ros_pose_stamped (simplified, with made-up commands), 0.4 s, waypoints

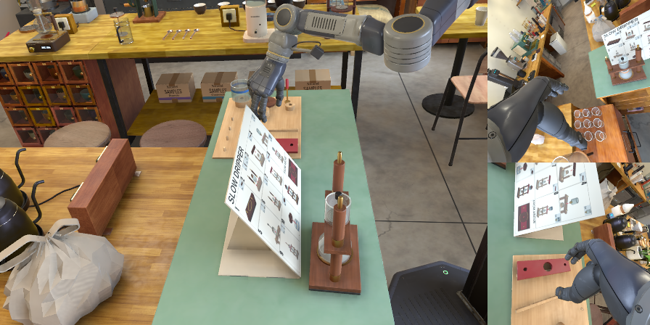R 567 -289 1055, -7 -22 -97, 83 53 -18, 57, tips 15 11 125, 24 83 125, 6 83 126, -10 40 66, -22 39 60. L 362 369 1349, 0 0 -100, -100 0 0, 96, tips 15 12 123, 21 -106 124, 4 -106 125, -13 -107 122, -28 -104 102. Base. Camera 827 661 1613, -14 -79 -60, -97 24 -8
right_pose: {position: {x: 0.5673, y: -0.2886, z: 1.0552}, orientation: {x: 0.473, y: 0.874, z: -0.114, w: 0.021}}
right_gripper: {position: 0.0566}
right_thumb: {thumb_x: 0.0148, thumb_y: 0.0112, thumb_z: 0.1248}
right_index: {index_x: 0.0238, index_y: 0.0827, index_z: 0.1253}
right_middle: {middle_x: 0.0058, middle_y: 0.0829, middle_z: 0.1257}
right_ring: {ring_x: -0.0100, ring_y: 0.0401, ring_z: 0.0660}
right_little: {little_x: -0.0215, little_y: 0.0386, little_z: 0.0597}
left_pose: {position: {x: 0.3617, y: 0.3689, z: 1.3488}, orientation: {x: 0.707, y: -0.707, z: 0.000, w: 0.002}}
left_gripper: {position: 0.0960}
left_thumb: {thumb_x: 0.0151, thumb_y: 0.0120, thumb_z: 0.1231}
left_index: {index_x: 0.0211, index_y: -0.1057, index_z: 0.1242}
left_middle: {middle_x: 0.0040, middle_y: -0.1062, middle_z: 0.1253}
left_ring: {ring_x: -0.0125, ring_y: -0.1069, ring_z: 0.1215}
left_little: {little_x: -0.0281, little_y: -0.1044, little_z: 0.1022}
base: {forward: 0.0000, left: 0.0000, turn_left: 0.000}

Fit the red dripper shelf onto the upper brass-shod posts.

right_pose: {position: {x: 0.5749, y: -0.2816, z: 1.0038}, orientation: {x: 0.265, y: 0.958, z: -0.113, w: -0.005}}
right_thumb: {thumb_x: 0.0149, thumb_y: 0.0110, thumb_z: 0.1248}
right_index: {index_x: 0.0237, index_y: 0.0826, index_z: 0.1253}
right_middle: {middle_x: 0.0058, middle_y: 0.0830, middle_z: 0.1256}
right_ring: {ring_x: -0.0100, ring_y: 0.0402, ring_z: 0.0652}
right_little: {little_x: -0.0213, little_y: 0.0386, little_z: 0.0597}
left_pose: {position: {x: 0.3617, y: 0.3692, z: 1.3486}, orientation: {x: 0.707, y: -0.707, z: 0.000, w: 0.001}}
